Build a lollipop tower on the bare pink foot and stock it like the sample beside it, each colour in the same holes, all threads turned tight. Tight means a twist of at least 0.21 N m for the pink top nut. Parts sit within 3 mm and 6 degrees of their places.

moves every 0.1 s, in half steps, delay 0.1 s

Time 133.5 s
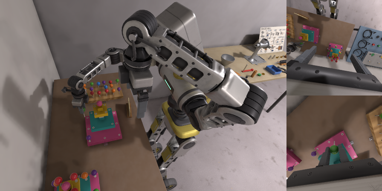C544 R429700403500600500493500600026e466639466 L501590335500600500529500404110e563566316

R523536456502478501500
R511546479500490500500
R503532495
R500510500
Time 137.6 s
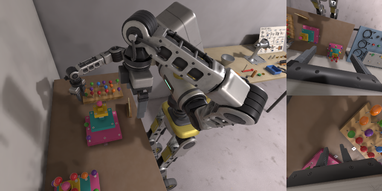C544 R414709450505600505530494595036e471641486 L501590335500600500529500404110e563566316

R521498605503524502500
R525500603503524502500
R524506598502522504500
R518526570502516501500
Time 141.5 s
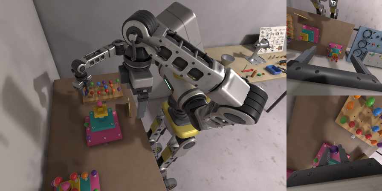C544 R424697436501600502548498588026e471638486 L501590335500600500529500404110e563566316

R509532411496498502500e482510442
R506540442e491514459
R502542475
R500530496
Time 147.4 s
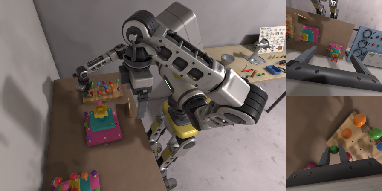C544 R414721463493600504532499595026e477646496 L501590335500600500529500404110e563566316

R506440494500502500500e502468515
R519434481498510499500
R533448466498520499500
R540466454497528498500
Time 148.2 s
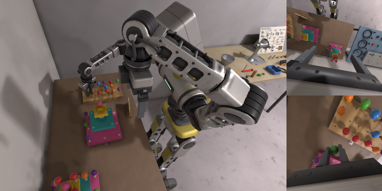C544 R428705447496600502562501579026e478640500 L501590335500600500529500404110e563566316

R549488444498536496500
R551486442498536496500e489496484
R551488442498536496500
R548490445498536496500
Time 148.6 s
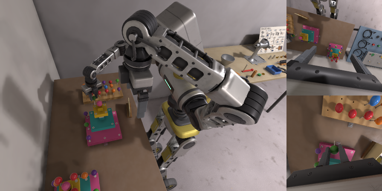C544 R438703436498600501579501562026e476640496 L501590335500600500529500404110e563566316

R546494449498534496500
R532516464498524499500
R516536482498512499500
R505530496
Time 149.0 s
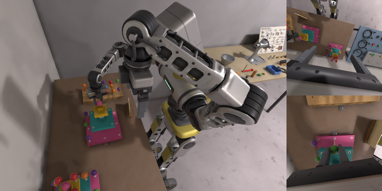C544 R446706427500600500590500544026e474643493 L501590335500600500529500404110e563566316

R500512500
hold
hold
hold
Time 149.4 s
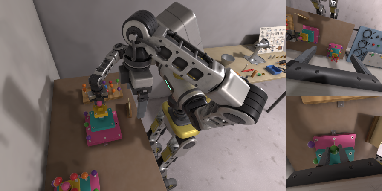C544 R446707427500600500590500543026e474643493 L501590335500600500529500404110e563566316

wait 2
R500520500498500503500
R500540500495500504500
R499542502495500504500
R499532502
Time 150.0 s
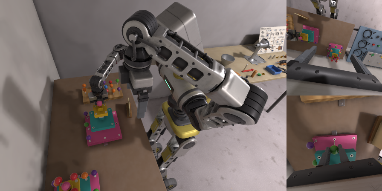C544 R446713427498600497590503543026e475646494 L501590335500600500529500404110e563566316

R500528500
R500526500
R500520500497500498500
R499514502492500497500
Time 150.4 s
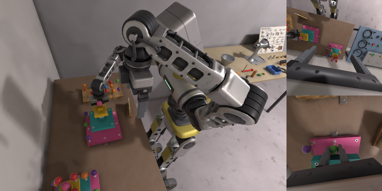C544 R446719427497600497590504543026e476649493 L501590335500600500529500404110e563566316

R498510503490500496500
R500508504492500497500
hold
R500502500
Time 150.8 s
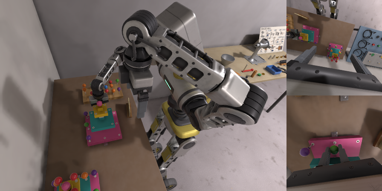C544 R446721427500600491590504543026e477649496 L501590335500600500529500404110e563566316

hold
hold
R500500500500500500510
hold
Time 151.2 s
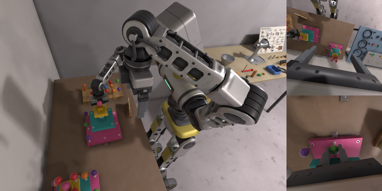C544 R446721427500600491590504543035e477649495 L501590335500600500529500404110e563566316

hold
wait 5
R502502501
hold
hold
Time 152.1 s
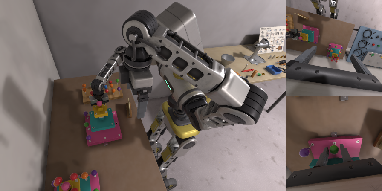C544 R446721428500600491590504543036e477649496 L501590335500600500529500404110e563566316

hold
R500468500e499482506
R503438507498502499500e500470514
R513442532499514497500e514470535
R528466560503526495500
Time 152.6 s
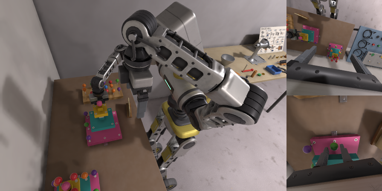C544 R448712430500600491592504539036e479645500 L501590335500600500529500404110e563566316

R535482576503532495500
R536494582501534494500
R538500583503536492500
R538500583504536493500
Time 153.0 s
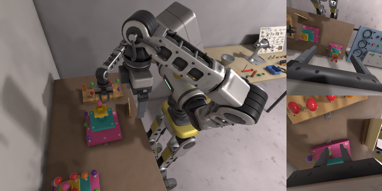C544 R455709448502600492599499514036e489641514 L501590335500600500529500404110e563566316

R536498582505534496500
R536498582503534495500
R536500582504534493500
R538500583504534493500
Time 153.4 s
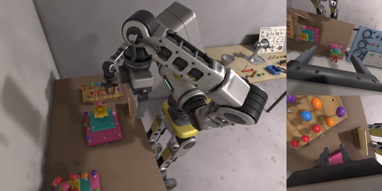C544 R463709466504600494599495488036e503636525 L501590335500600500529500404110e563566316

R536500582505536496500
R535504576505534496500
R526526552503522495500
R516548527502512497500
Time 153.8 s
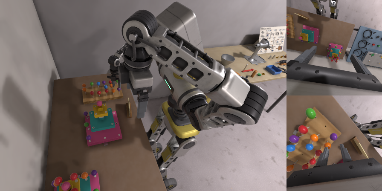C544 R470710480506600496594493466036e515631530 L501590335500600500529500404110e563566316

R508556510
R503550502
R501528498
R501508498
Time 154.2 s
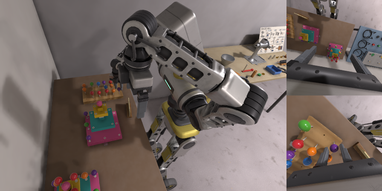C544 R472721482507600496593492463036e513633530 L501590335500600500529500404110e563566316

hold
R500500500
R500500500500500500487
hold
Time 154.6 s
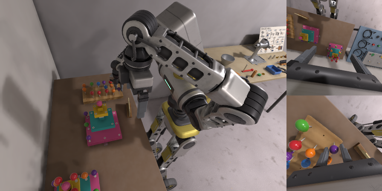C544 R472721482507600496593492463031e513633530 L501590335500600500529500404110e563566316

R500500500
hold
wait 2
R497472501
R496444500
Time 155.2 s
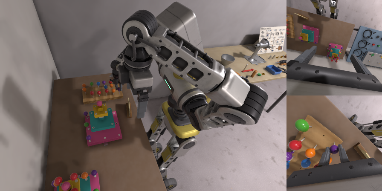C544 R472719482507600496593492463026e514632530 L501590335500600500529500404110e563566316

R494436480501502503500
R494444454
R494462427502504501500
R492478410503506502500
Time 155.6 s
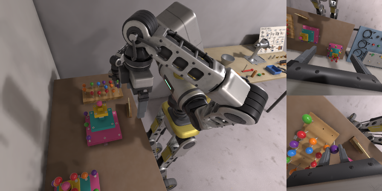C544 R471707473505600497592494462026e511632529 L501590335500600500529500404110e563566316

R492484403502506504500e426526460
R495486402502506504500e424522455
R495484402502506504500e422522444
R495486402501506503500
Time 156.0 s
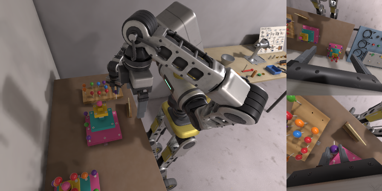C544 R469704452502600499590498457026e495638519 L501590335500600500529500404110e563566316

R494488404501506503500
R494494411501506503500
R497516441501504503500
R500534474
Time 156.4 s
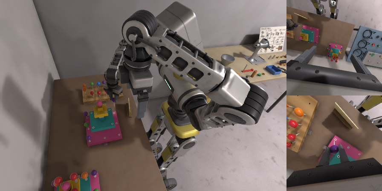C544 R468704434500600500589500454026e482643505 L501590335500600500529500404110e563566316

R500528493
R500510500
hold
hold
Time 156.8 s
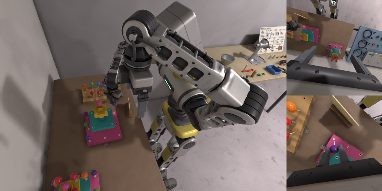C544 R468707433500600500589500454026e482645504 L501590335500600500529500404110e563566316

hold
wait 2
R497520501
R497540501
R500542500
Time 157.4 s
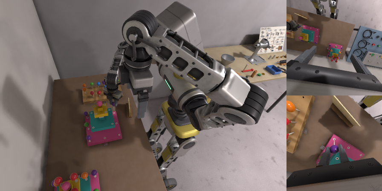C544 R468711433500600500589500454026e482646504 L501590335500600500529500404110e563566316

R500532500
R500526500
R500524500
R502520501500502504500
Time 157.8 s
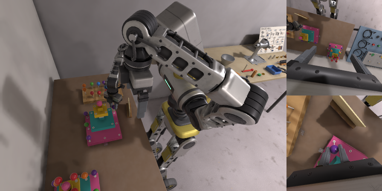C544 R468718433500600500589500454026e482649503 L501590335500600500529500404110e563566316

R503514502497502508500e502498504
R503512499497500508500
R503508499497500508500
hold
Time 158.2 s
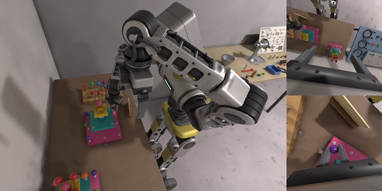C544 R468721433494600498588504453026e483649504 L501590335500600500529500404110e563566316

R499502502
R500502500
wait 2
R500502500500498500510
hold
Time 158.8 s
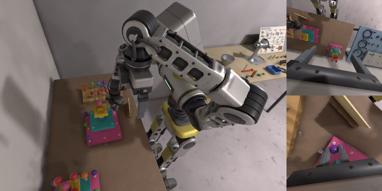C544 R468721433494600498588504453029e483649504 L501590335500600500529500404110e563566316

hold
hold
hold
hold
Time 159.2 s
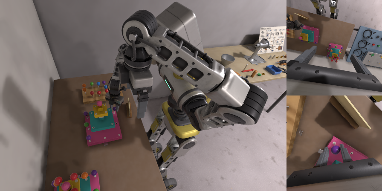C544 R468721433494600498588504454036e483649504 L501590335500600500529500404110e563566316

hold
R500466500
R500434504500502500500
R498420518500510500500
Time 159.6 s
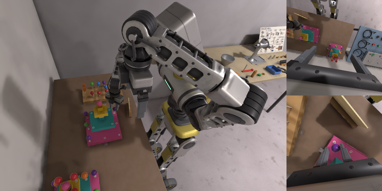C544 R468714434494600498588505453036e483647505 L501590335500600500529500404110e563566316

R498424537498518499500
R497450564497522498500
R498482591497524498500
R497502602497524498500
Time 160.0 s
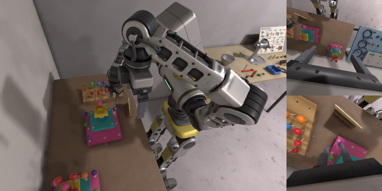C544 R468703450494600496578502438036e493639517 L501590335500600500529500404110e563566316

R498508605497522498500
R497510602497520498500
R497512602497520498500
R496512604499522497500
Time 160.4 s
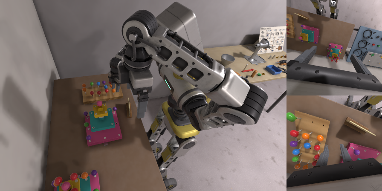C544 R467705470495600495569500428036e512632529 L501590335500600500529500404110e563566316

R496510604499522497500
R497510602497522498500
R497512602497522498500
R497512602498522499500e544486509
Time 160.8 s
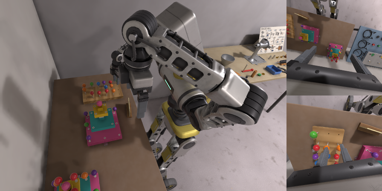C544 R467707492496600493556497417036e525626533 L501590335500600500529500404110e563566316

R497516595499520497500
R497534564498512499500
R499552532500506500500
R497556508
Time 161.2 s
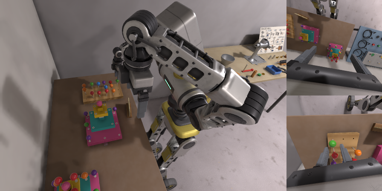C544 R466714507496600492547495412036e528625533 L501590335500600500529500404110e563566316

R498550499
R499530497
hold
hold
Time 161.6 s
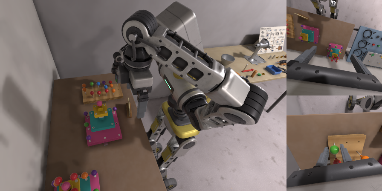C544 R466721507496600493547496412036e524627533 L501590335500600500529500404110e563566316

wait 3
R498498499
hold
R498500499
hold
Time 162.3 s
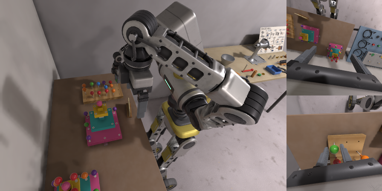C544 R466721507496600493547496412036e524627533 L501590335500600500529500404110e563566316

hold
R500500500500500500487
hold
hold
hold
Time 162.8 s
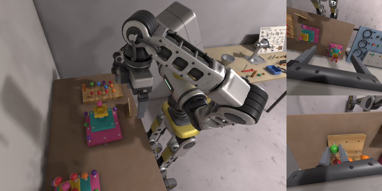C544 R466721507496600493547496412026e524627533 L501590335500600500529500404110e563566316

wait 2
R501468503
R503438499
R505426477501502498500
R506430452501504498500
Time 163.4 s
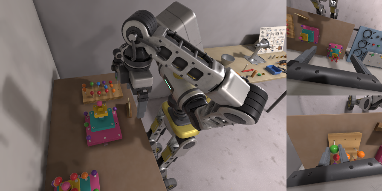C544 R466710505496600493546496412026e528624533 L501590335500600500529500404110e563566316

R505440428501504498500
R509452411501506498500
R508456404501506498500
R507456403501506498500
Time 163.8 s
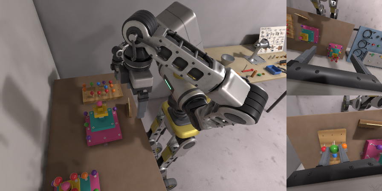C544 R468699487497600495543497410026e525626533 L501590335500600500529500404110e563566316

R507456403502506497500
R509460402
R509470399501504498500
R508480397501506498500
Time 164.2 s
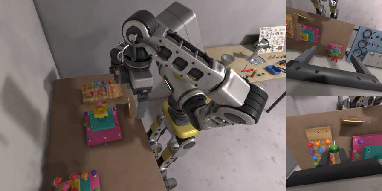C544 R470690465498600496540498408026e509631528 L501590335500600500529500404110e563566316

R508494394501508498500e403528444
R509508395501506498500e405524433
R508520397501506498500
R510528398501506498500
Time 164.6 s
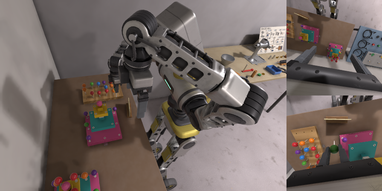C544 R472692440499600498534499406026e489638514 L501590335500600500529500404110e563566316

R510532398501506498500
R509532399501506498500
R509534399500506500500
R509536407500504500500
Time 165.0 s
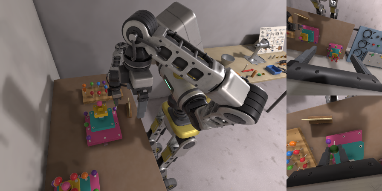C544 R474699418500600500530500405026e475646492 L501590335500600500529500404110e563566316

R507544440500502500500e480522438
R503548473
R500530493
R500510500
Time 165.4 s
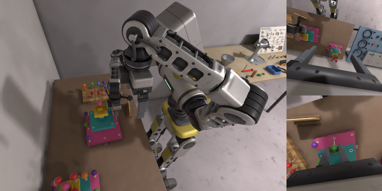C544 R474707412500600500530500405026e472650484 L501590335500600500529500404110e563566316

hold
hold
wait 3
R500520500
R499540502
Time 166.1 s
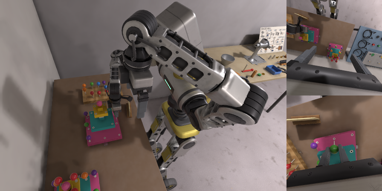C544 R474707412500600499530500405026e473651484 L501590335500600500529500404110e563566316

R499542502
R500532500
R501526498
R501524498
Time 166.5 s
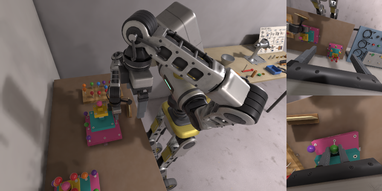C544 R474716412500600500530500405026e474654484 L501590335500600500529500404110e563566316

R500520500500500504500
R502514501499500509500
R503512499499500509500
R503510499500500507500
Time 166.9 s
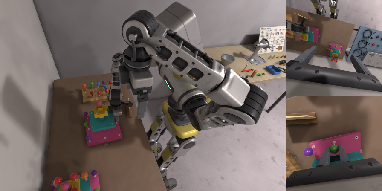C544 R475720412495600499530501405026e474656484 L501590335500600500529500404110e563566316

R503506499500500504500
hold
hold
R500502500500500500510
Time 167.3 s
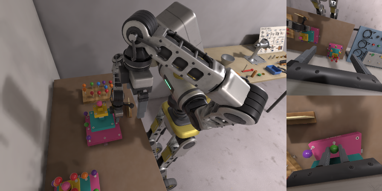C544 R475721412493600499530501405026e475657484 L501590335500600500529500404110e563566316

hold
hold
hold
hold
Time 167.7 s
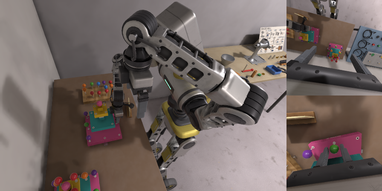C544 R475721412493600499530501405036e475657484 L501590335500600500529500404110e563566316

hold
R499466502
R497434505500498500500
R492424524503488499500
R487436546504476498500e502452542
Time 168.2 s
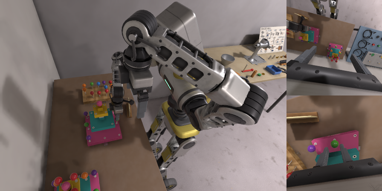C544 R474708415493600500536502407036e474652486 L501590335500600500529500404110e563566316

R484458559504468498500
R483486565506464499500
R483514565507466497500
R484538559505470496500
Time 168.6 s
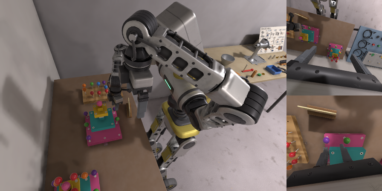C544 R471706428495600502556504417036e478645498 L501590335500600500529500404110e563566316

R489550536503480499500
R496554514
R499552502500498500500
R500546500
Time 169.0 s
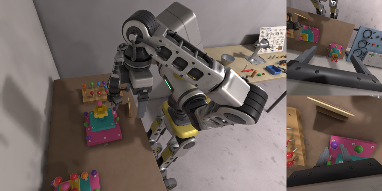C544 R469717432495600502563505423036e481649501 L501590335500600500529500404110e563566316

R500528500
hold
hold
hold
R500500500500500500487
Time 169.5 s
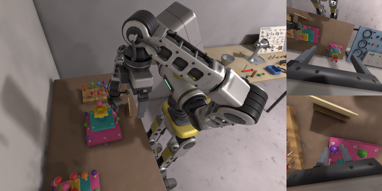C544 R469721432495600502563505423036e481650501 L501590335500600500529500404110e563566316

hold
hold
hold
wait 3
R503478499
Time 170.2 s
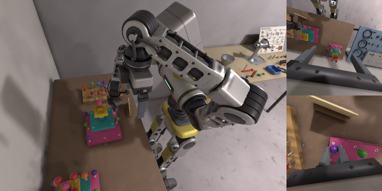C544 R469721432495600502563505423026e481650501 L501590335500600500529500404110e563566316

R503458499499500497500
R498452499497500493500
R493458503495500490500e501476510
R489462503495500490500e501478510
